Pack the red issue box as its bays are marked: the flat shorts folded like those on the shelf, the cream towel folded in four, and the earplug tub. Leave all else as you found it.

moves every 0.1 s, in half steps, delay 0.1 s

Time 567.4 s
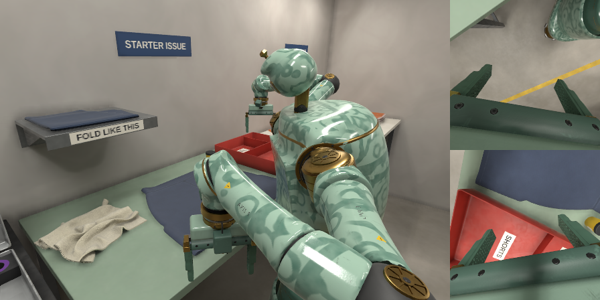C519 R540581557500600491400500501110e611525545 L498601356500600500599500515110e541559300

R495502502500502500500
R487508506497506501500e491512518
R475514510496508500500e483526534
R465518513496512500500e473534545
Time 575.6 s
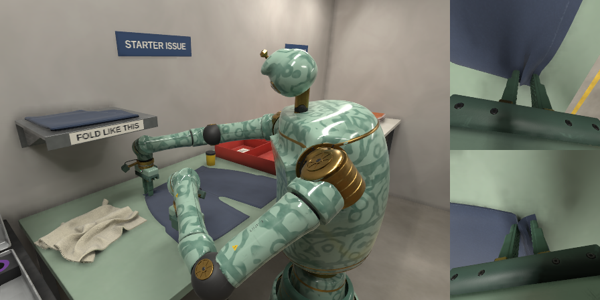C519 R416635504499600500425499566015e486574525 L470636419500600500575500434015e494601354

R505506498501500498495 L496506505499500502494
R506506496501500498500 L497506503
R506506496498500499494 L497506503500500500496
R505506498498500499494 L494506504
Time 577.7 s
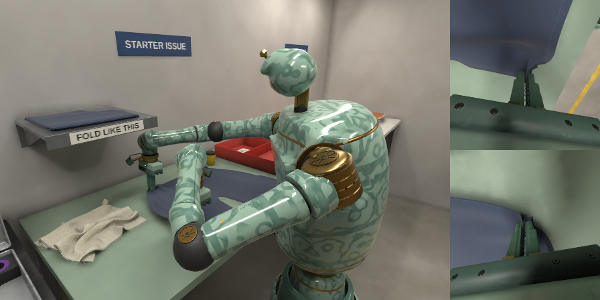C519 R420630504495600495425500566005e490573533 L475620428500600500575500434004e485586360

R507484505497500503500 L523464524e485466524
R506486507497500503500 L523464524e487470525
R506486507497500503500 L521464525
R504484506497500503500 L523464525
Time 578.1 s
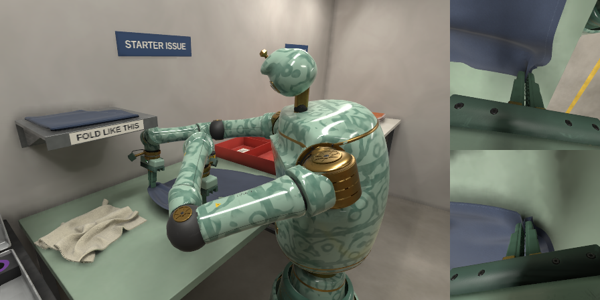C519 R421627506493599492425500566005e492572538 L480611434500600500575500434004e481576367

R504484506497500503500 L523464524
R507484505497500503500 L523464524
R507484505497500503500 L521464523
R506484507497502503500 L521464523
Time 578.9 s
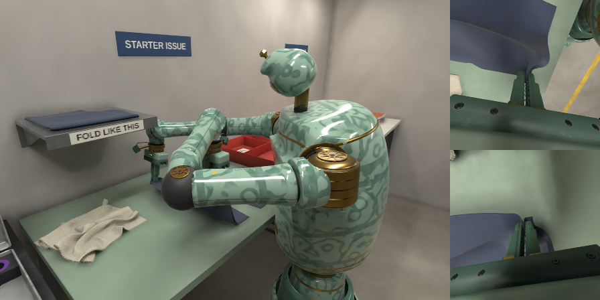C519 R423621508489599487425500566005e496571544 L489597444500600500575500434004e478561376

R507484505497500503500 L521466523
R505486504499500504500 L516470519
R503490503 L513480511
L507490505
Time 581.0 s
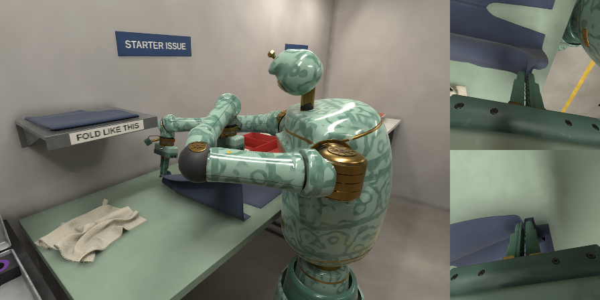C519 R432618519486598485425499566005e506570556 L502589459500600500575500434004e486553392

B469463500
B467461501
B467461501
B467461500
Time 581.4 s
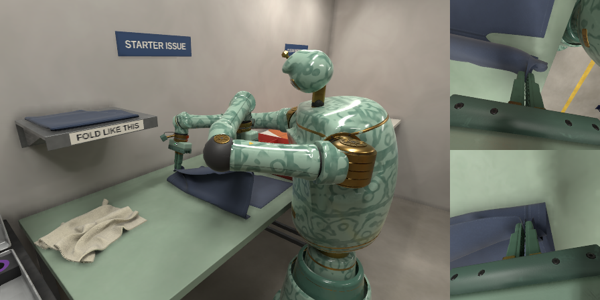C519 R447618536486598484425499566005e523570576 L517589477500600500575500434004e503553412

B468462500
B470464500
B473467500
B476471500
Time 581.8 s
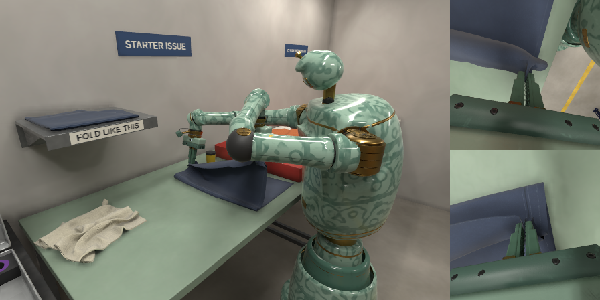C519 R461618552486598484425499566005e536570591 L531589493500600500575500434004e516553427

B480477500
B484482500
B489487500
B495493500
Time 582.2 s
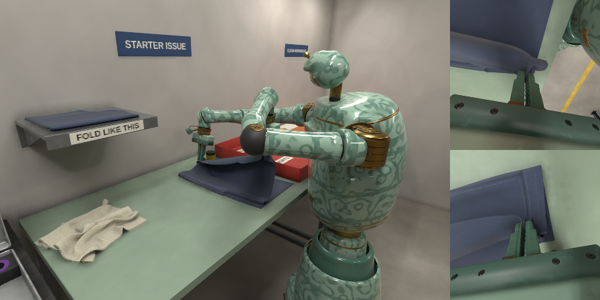C519 R469617561486598484425499566005e543570599 L539589502500600500575500434004e524553435

hold
hold
hold
hold
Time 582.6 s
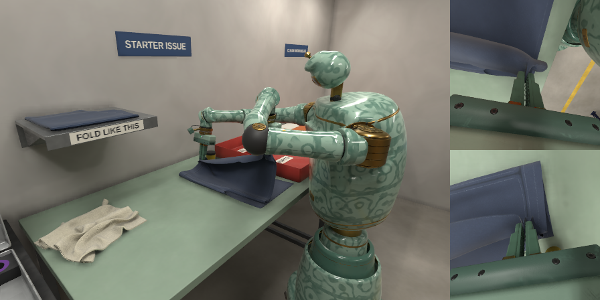C519 R469618562486598484425499566005e543570600 L539589503500600500575500434004e524553435

hold
hold
hold
hold
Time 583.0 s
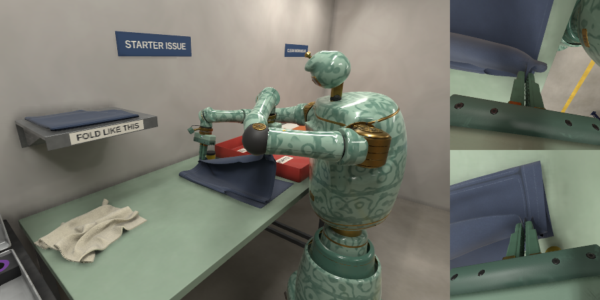C519 R469618562486598484425499566005e543570600 L539589503500600500575500434004e524553435

R495492492497500503500 L496494492499500502500
R487486484493500506500 L488488485497500501500
R481478476490500509500 L482484479497500503500
R478474473488500510500 L479482475496500505500
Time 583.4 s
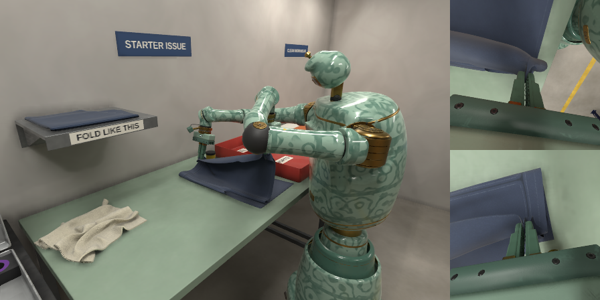C519 R467615559482596480425500566005e543570599 L537587500499600499575500434004e524551433

R474474471487500512500 L478480473494500504500
R475474469487502512500 L477480470494500504500e505462474
R475474469487502512500 L477478470494500504500e506462472
R475472469486500514500 L478478473496500505500e506470477
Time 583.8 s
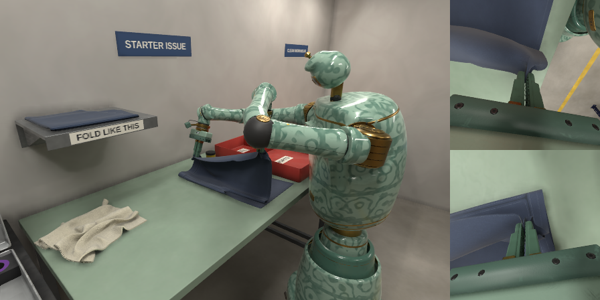C519 R462611553475593472425500566005e542570597 L532584495496600495575500434004e524546429

R474472471484500513490 L478480473497500503500e508468477
R474472471485500512500 L478480473495498502500e510464474
R477474470487500512500 L478478473494498504500
R477472470487500512500 L478478473494500504500
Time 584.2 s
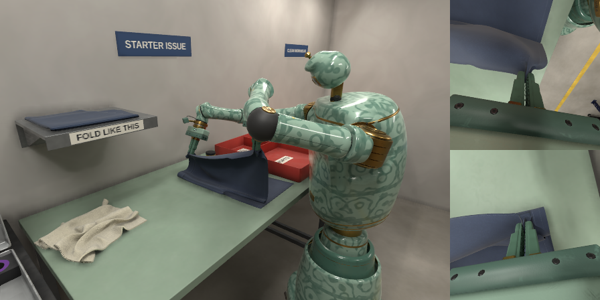C519 R456604546466586462425500566004e540571595 L527579488493599492575500434004e526538423

R481478476490500509500 L482482479497500503500
R487484484493500506500 L488488485497500503500
R495492492496500505500 L495494492
hold
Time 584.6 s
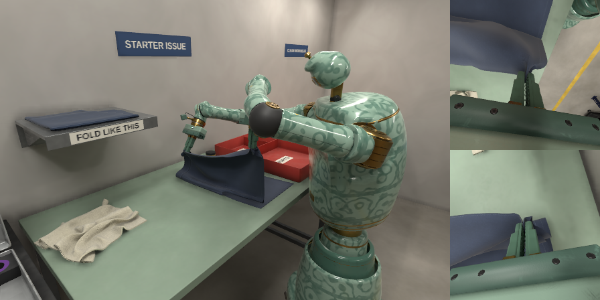C519 R452601542462582457425500566004e539571593 L524576485491599489575500434004e527535420

R502498501
hold
hold
hold
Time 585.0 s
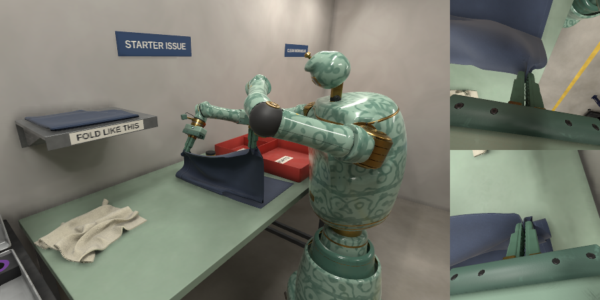C519 R452601542462582457425499566004e539572593 L524576485491599489575500434004e527535420

L504498501
R502496501
hold
hold
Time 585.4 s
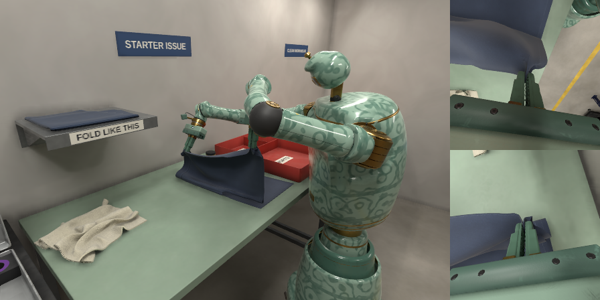C519 R453601543462582457425499566004e539571593 L524576485491599489575500434004e527535421

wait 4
R504504501 L507510505
R505510504497502501500 L513522511
R507516509 L519534518499500502500
R509520510497500503500 L522540521499500504500
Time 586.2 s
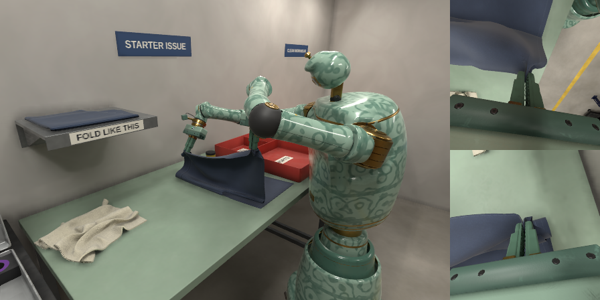C519 R453602543461581457425500566004e540573595 L526580487491599489575500434004e526538423

R510522508497500503500 L521544523
R509520510497500503500 L521544523497500501500
R509520510497500503500 L521544523497500501500
R510520512497500503500 L521542523e494532532
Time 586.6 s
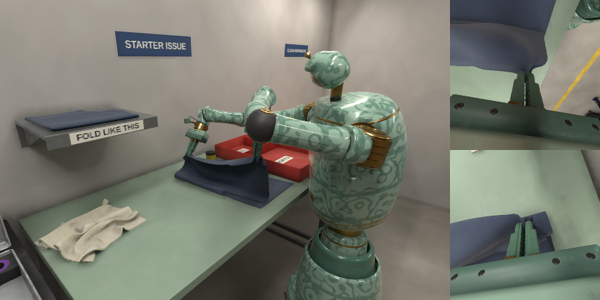C519 R455607545460580455425500566004e543576597 L529588491489599488575500434004e525541427

R511522510497500503500 L523542524499500502500e494534532
R509520510497500503500 L525540524497500503500e497528537
R510520512497500503500 L524540526e499524538
R510518512 L524538528499500502500
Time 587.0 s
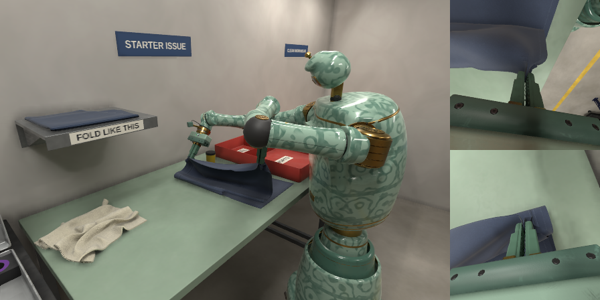C519 R457611547459578453425500566004e546579600 L534597496488598486575500434004e524548434

R513520511497500503500 L526538529
R511520510 L528538528499500502500
R510518512497500503500 L527534529
R512516513 L529534530
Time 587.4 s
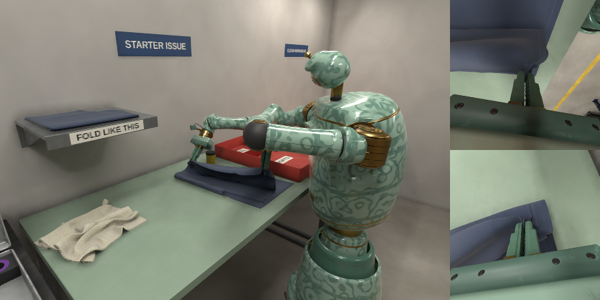C519 R459616550457576451425500566004e551582603 L540607503486598485575500434004e525553444

R514516514497502503500 L529534532499500502500
R514518514 L527534531e510528542
R513518516497500503500 L529534532e511530540
R512516515 L529534530499500502500e513528541
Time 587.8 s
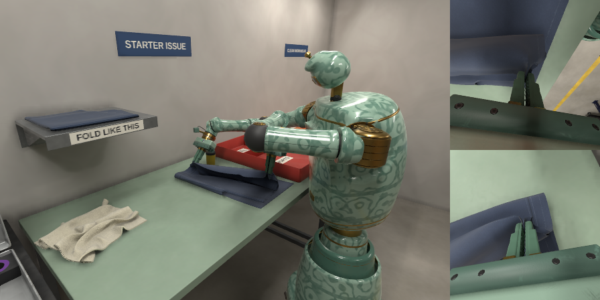C519 R462620553455574450425500566004e555584606 L546614510486598484575500434004e527559453

R512516513497500503500 L529534530
R513514516497500503500 L529534530497502501500
R514516514 L529536530
R513516516497500501500 L527534529
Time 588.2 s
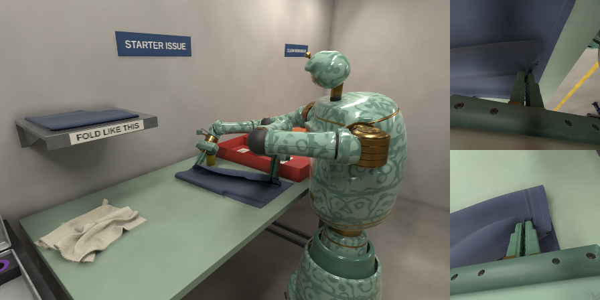C519 R464624556454572448425500566004e558586608 L551621516484597482575500434004e530562460

R510514512497502503500 L523526524500500500500
R506508507 L517516517
R503502503 L510508508
R502500501500500500500
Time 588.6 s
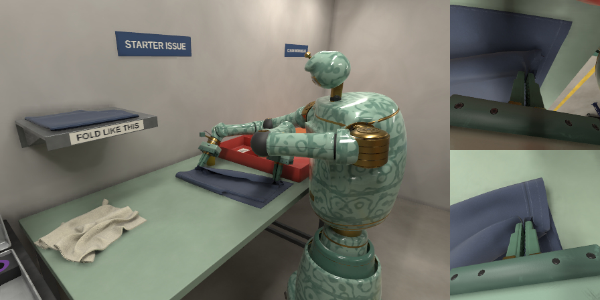C519 R466627558453571447425500566004e561587610 L555627521484597482575500434004e533566467

hold
R500498500
R500498500500500500510 L503498499500500500507
R500498500500500500507 L504498495
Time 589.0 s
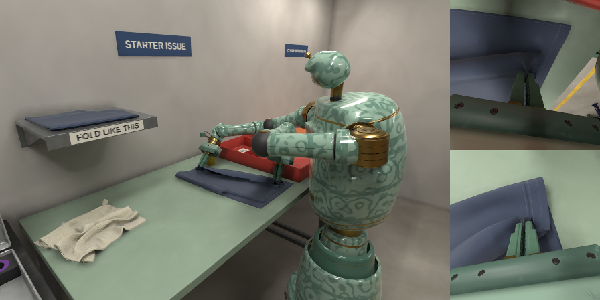C519 R466627558453571447425500566011e561587610 L556627521484597482575500434007e533567467

R500498500500500500508 L505498493500500500511
R497496501 L507498494
R497496501500500500516 L507498494500500500511
R500496500 L507498492
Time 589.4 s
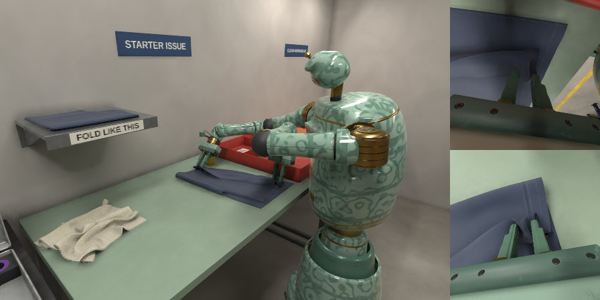C519 R466626559454571447425500566033e561587610 L557627520484597482575500434033e533566467

R500496500500500500512 L507498492500500500511
L508498495
R500494500 L507494494
R506478502505500498500 L500480494503500497500
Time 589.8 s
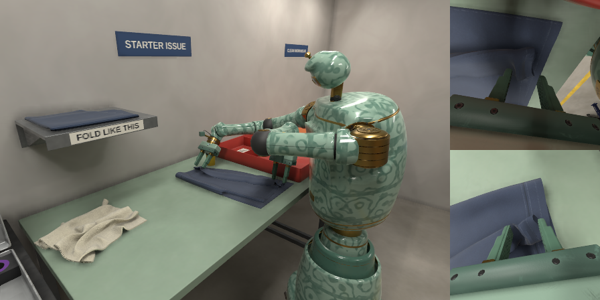C519 R466626559454571447425500566045e561587610 L558627519484597482575500434044e533565466

R513462505509500493505 L495466492507500492505e487494472
R523452506513500488500 L483454487510500491500e480494456
R530448507516500485500 L472450483512500490500
R535452509519500484500 L463450478510500491500
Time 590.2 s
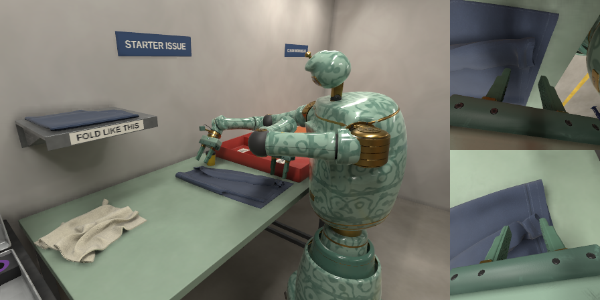C519 R469618560458577452425500566050e560582611 L556619517489599488575500434049e530564461

R538454508521500482500 L458450476507500494500
R542462507522500480500 L457456473504500495500
R544466508522500480500 L451460471504500495500
R544468508520500480500 L447462470506500496500
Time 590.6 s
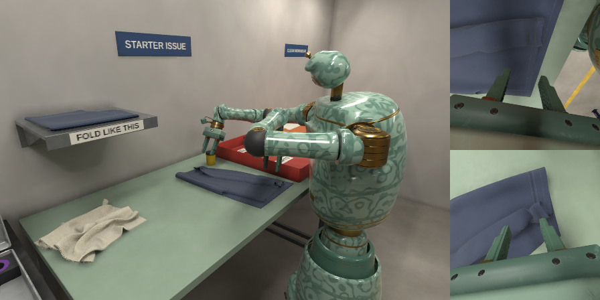C519 R477609562468588465425499566050e559574613 L546609511494600493575500434049e526560449

R544468508520500480500 L447462470505498498500e493494450
R546468508522498480500 L447462470503498497500
R546468508522498480500 L447462470504500495500
R546468508520500480500 L447462470504500495500
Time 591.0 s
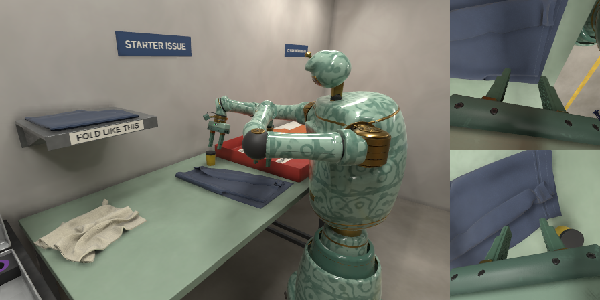C519 R488602564483597481425499566050e557565613 L533600504498600497575500434049e524557436

R544468508520500482500 L447464470505500498500
R536474507516500485500 L458470476503500497500
R526482505512500490500 L471480485503500499500
R514490503507498492500 L486490493
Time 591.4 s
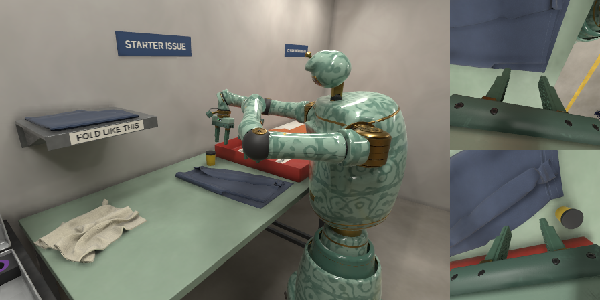C519 R495596566492599493425499566050e555559612 L524594499500600500575500434049e524555429

L497496497500500500500
hold
hold
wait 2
R503500497
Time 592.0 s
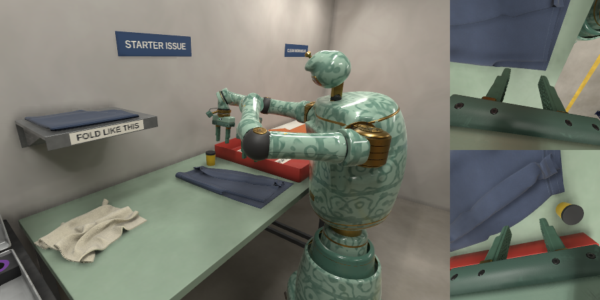C519 R495596566494600494425500566050e555558612 L524594499500600500575500434049e524555429

hold
hold
hold
R493506489500498500503 L502510505500496500504
